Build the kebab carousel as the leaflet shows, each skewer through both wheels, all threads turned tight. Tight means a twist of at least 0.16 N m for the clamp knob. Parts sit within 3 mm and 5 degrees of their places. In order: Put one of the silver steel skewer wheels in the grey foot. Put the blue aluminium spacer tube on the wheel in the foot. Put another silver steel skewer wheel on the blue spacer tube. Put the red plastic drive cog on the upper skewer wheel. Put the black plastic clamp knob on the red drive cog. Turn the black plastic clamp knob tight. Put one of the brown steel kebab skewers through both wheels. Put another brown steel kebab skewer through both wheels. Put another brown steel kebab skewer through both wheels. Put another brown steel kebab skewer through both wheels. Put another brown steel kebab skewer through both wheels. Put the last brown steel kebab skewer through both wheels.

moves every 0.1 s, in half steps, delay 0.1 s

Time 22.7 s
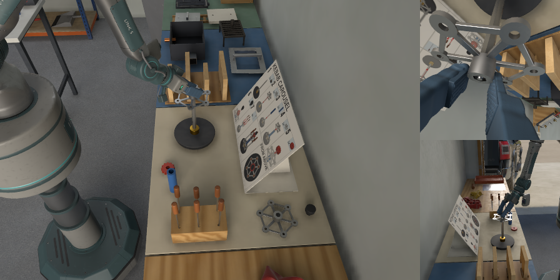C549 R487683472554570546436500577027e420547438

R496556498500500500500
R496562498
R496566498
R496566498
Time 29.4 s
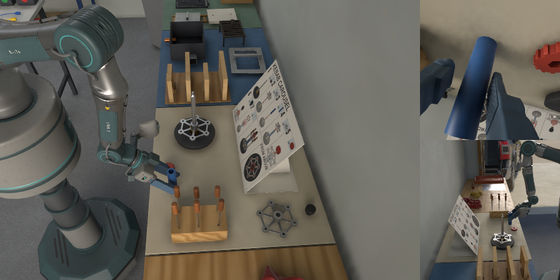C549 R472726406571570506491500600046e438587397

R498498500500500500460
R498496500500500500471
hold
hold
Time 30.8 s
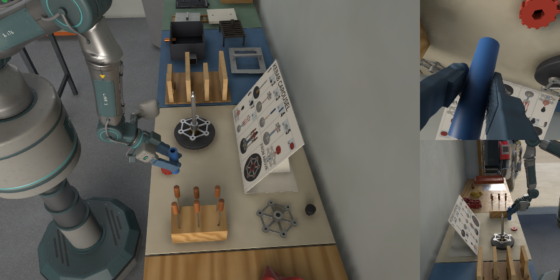C549 R475706418570570509487500599029e432566412

R519424584500494498500
R519424584500494498500
R519424582500494500500
R519424584500494500500
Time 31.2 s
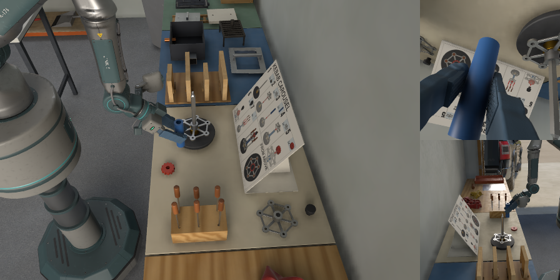C549 R480691435570570511484501599029e424551428

R519422584500494498500
R517420582502492498500
R517420580502492500500
R519422580500494500500
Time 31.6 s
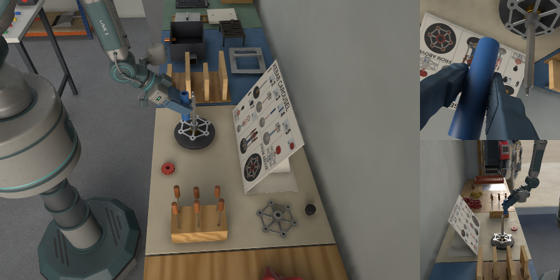C549 R484675452570570515479500598029e411539438

R519426582500494500500
R517442578500494500500
R514460568502494498500
R508492545502494498500
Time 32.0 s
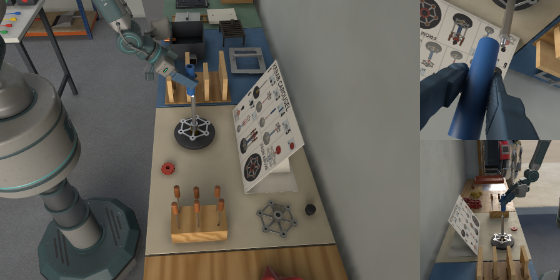C549 R488664468569570517476500597029e402533445

R504516522
R501518506
hold
hold
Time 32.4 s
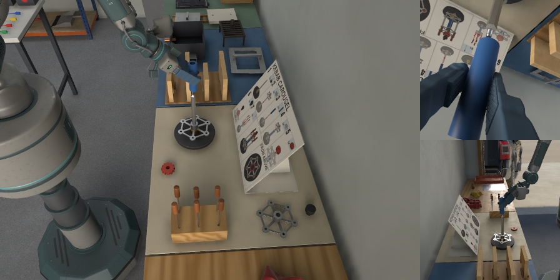C549 R489667471569570519474500597029e405535447

hold
hold
hold
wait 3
R496498498498500500500
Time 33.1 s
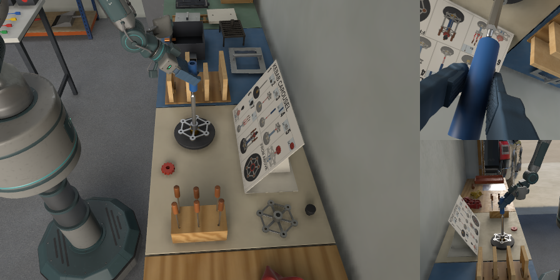C549 R489666471569570519474500597029e405535447

R495500493
R493504493
R494506495
R496508498
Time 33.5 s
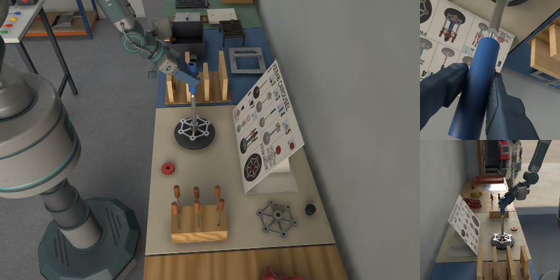C549 R488668470569570518474500597029e405536447

R498508498
R498506500
R498506500
R496508500
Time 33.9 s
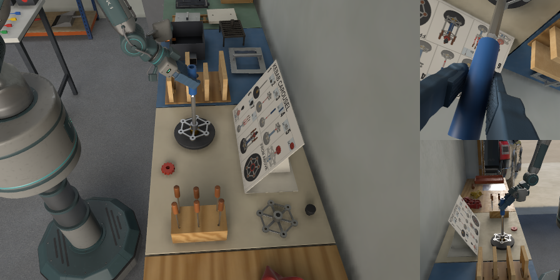C549 R488670470569570518474500597029e407537447

R496508500
R496508500
R498506500
R498506500
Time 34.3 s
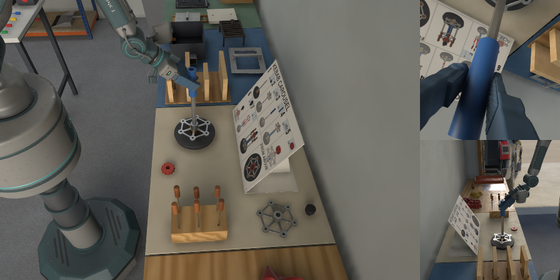C549 R488672470569570518474500597029e409539448

R498506500
R496508500
R496508500
R496506500
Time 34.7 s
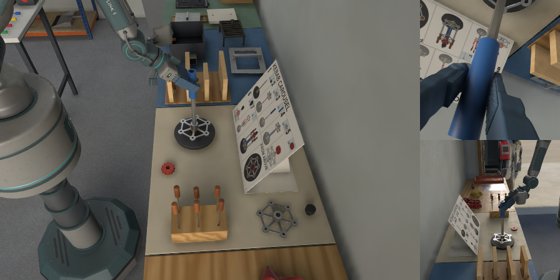C549 R488674470569570518474500597029e410540448

hold
hold
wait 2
R498518498
R498540498
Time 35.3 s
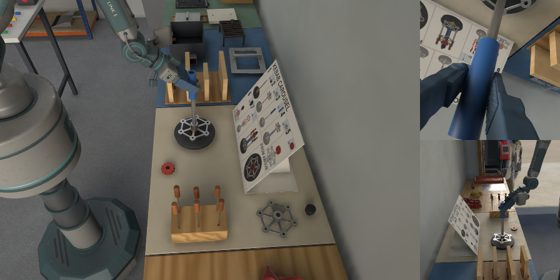C549 R488675470569570518474500597029e412541449

R498558498
R496564498
R496566498
R496568498
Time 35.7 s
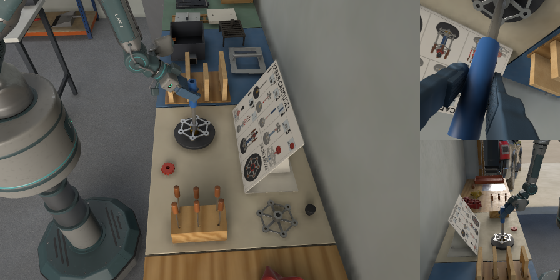C549 R488688470569570518474501597029e421552451

R496568498
R496566496
R496558496500500500500
R496548496
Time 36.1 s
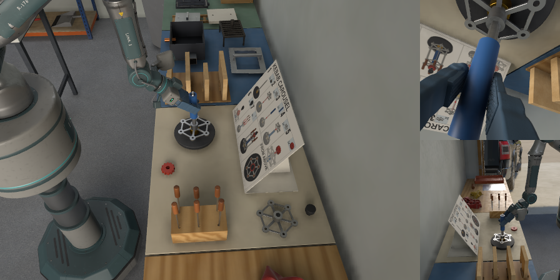C549 R488702470569570518474500597030e429564454

R496534496
R496522496
hold
R496502496
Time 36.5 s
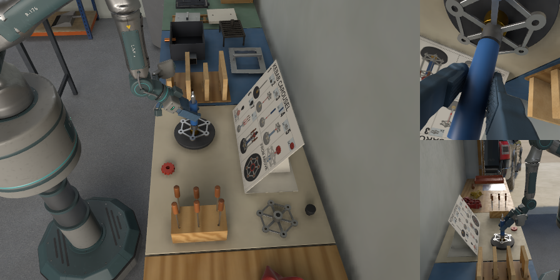C549 R488709470569570519474500597029e432569454

hold
hold
R498496500500500500500
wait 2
R498496498
R498496498500500500517
hold
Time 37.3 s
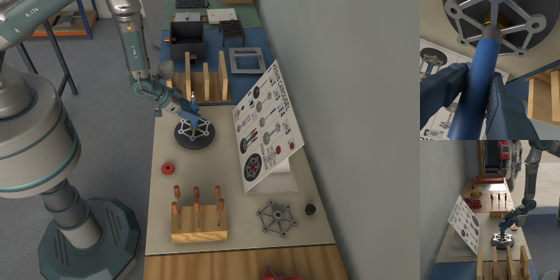C549 R488709470569570519474501596031e432570454

hold
hold
hold
hold
R490488497
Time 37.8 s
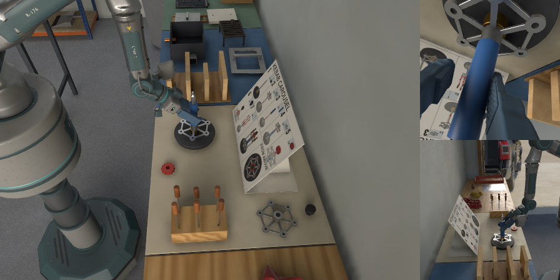C549 R488709470569570519474500596046e432570454

R480474498
R462454495
R451434492
R447416485
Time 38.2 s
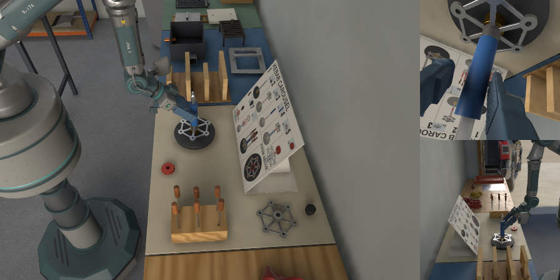C549 R482701469569570519474500596046e427561454

R454406478
R469406467
R482414458
R493440461
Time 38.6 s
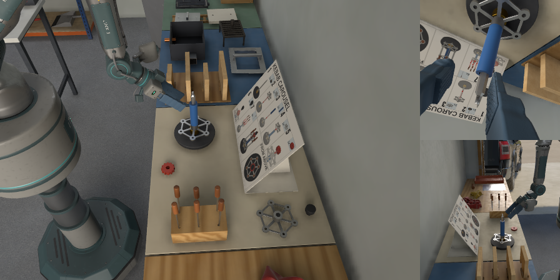C549 R475682462569570519474500596046e415544446

R501466470
R503486484
hold
R498496500
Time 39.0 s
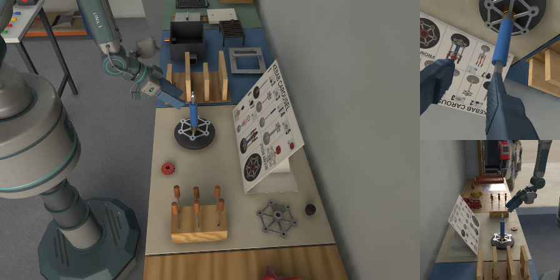C549 R475678458569570519474500596046e411540442

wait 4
R496498502
hold
hold
hold
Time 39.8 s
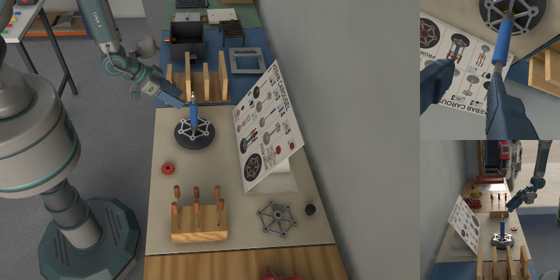C549 R475678459569570519474500596046e411540443

B500498500
B501491500
B503482500
B505472500
B507462500
